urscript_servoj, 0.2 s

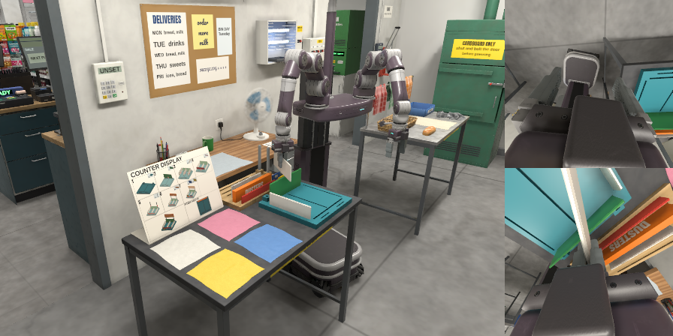R joints 68 37 31 97 0 15 -50, 196 -524 190, 0 0 -100, -31 -95 0, 10. L joints -28 44 25 78 0 34 28, 458 -25 223, 0 0 -100, 0 -100 0, 94. Torso joints 891. Base. Camera 1468 -1557 832, -77 52 -37, 56 83 -1
servoj([1.1870, 0.6544, 0.5341, 1.6956, -0.0070, 0.2574, -0.8645]) # right
rq_move(228) # right
servoj([-0.4911, 0.7711, 0.4284, 1.3542, -0.0006, 0.5885, 0.4915]) # left
rq_move(0) # left
set_torso([0.891])
set_base([0.000, 0.000, 0.0000])

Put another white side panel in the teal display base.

servoj([1.0938, 0.6368, 0.5440, 1.7149, 0.0068, 0.2390, -0.9376]) # right
rq_move(255) # right
servoj([-0.4908, 0.7704, 0.4289, 1.3550, 0.0005, 0.5879, 0.4903]) # left
set_base([0.000, 0.000, 0.0002])
